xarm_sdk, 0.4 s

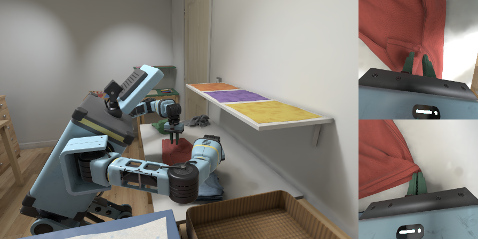R 614 -98 27, 26 45 -86, 96 -17 21, 2. L 467 163 60, 0 1 -100, -84 54 0, 22. Base. Camera 234 -948 598, 22 92 -33, 97 -24 -1
right.set_servo_cartesian([613.6, -97.7, 27.0, 166.4, -28.4, 86.3])
right.set_gripper_position(14)
left.set_servo_cartesian([467.3, 162.9, 59.7, 179.7, 0.5, -122.6])
left.set_gripper_position(173)
base.move(0.0, 0.0, 0.0)

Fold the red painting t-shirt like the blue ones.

right.set_servo_cartesian([613.6, -97.7, 26.9, 166.5, -28.4, 86.2])
right.set_gripper_position(3)
left.set_servo_cartesian([469.0, 167.5, 37.0, 179.7, 0.5, -122.6])
base.move(0.1, 0.2, 0.0)
